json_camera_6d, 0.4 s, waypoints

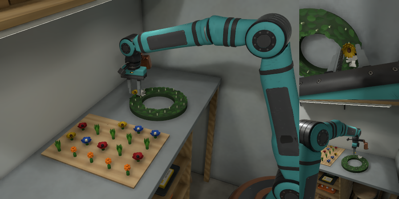R -68 -40 1295, 4 86 50, -94 -13 30, 32. Camera 692, -4 -86 -51
{"arm": {"position": [-0.068, -0.040, 1.295], "rotation": [-0.327, 0.487, -0.810, -0.944, -0.135, 0.300], "gripper": 0.032}}

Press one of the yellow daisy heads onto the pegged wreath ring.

{"arm": {"position": [-0.067, -0.021, 1.306], "rotation": [-0.327, 0.487, -0.810, -0.944, -0.135, 0.300], "gripper": 0.031}}
